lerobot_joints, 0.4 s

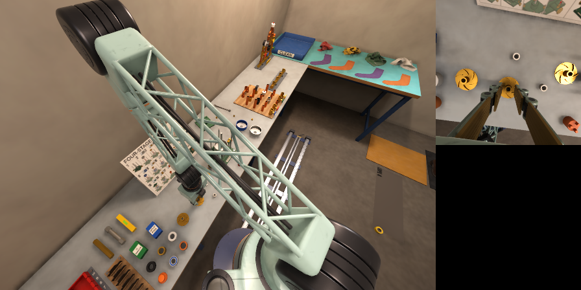R joints -46 64 142 0 -26 -9, 333 313 834, 0 0 -100, 82 -58 0, 36. Torso joints 343. Base. Head -2 55. Camera 52 207 1762, 58 -2 -82, -4 -100 0
{"j1.pos": -46.0, "j2.pos": 64.1, "j3.pos": 142.2, "j4.pos": 0.3, "j5.pos": -26.2, "j6.pos": -8.9, "grip.pos": 20, "t1.pos": 342.5, "forward.pos": 0.0, "left.pos": 0.0, "turn_left.pos": 0.0, "pan.pos": -2.2, "tilt.pos": 54.7}

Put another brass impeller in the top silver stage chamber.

{"j1.pos": -46.0, "j2.pos": 64.1, "j3.pos": 142.2, "j4.pos": 0.3, "j5.pos": -26.2, "j6.pos": -8.9, "grip.pos": 0, "t1.pos": 342.5, "forward.pos": 0.0, "left.pos": 0.0, "turn_left.pos": 0.0, "pan.pos": -2.1, "tilt.pos": 54.7}
